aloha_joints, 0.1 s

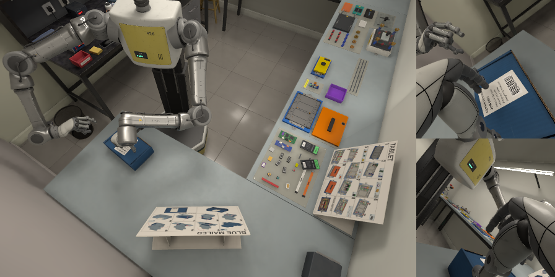R joints 69 63 -122 73 3 93 32, 471 -285 152, -37 60 -71, -37 61 71, 42, tips 12 10 130, 16 90 131, 7 47 80, -11 43 71. L joints 51 20 -47 99 77 -83 -40, 552 -59 136, 2 3 -100, 36 93 3, 79, tips 11 -4 134, 25 -99 136, 7 -100 135, -11 -43 71. Torso joints 811. Base. Camera 972 430 1092, -48 -7 -87, -15 99 0
[0.886, 0.355, -0.816, 1.721, 1.347, -1.454, -0.695, 0.77, 0.011, -0.004, 0.134, 0.025, -0.099, 0.136, 0.007, -0.100, 0.135, -0.011, -0.043, 0.071, 1.208, 1.092, -2.129, 1.279, 0.054, 1.627, 0.567, 0.40, 0.012, 0.010, 0.130, 0.016, 0.090, 0.131, 0.007, 0.047, 0.080, -0.011, 0.043, 0.071, 0.811, 0.000, 0.000, 0.000]

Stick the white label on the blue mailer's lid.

[0.854, 0.446, -0.772, 1.800, 1.402, -1.489, -0.706, 0.77, 0.011, -0.004, 0.134, 0.025, -0.099, 0.136, 0.007, -0.101, 0.136, -0.011, -0.044, 0.071, 1.207, 1.092, -2.130, 1.278, 0.054, 1.628, 0.565, 0.42, 0.012, 0.009, 0.130, 0.016, 0.091, 0.132, 0.006, 0.047, 0.079, -0.011, 0.043, 0.071, 0.811, 0.000, 0.000, 0.000]
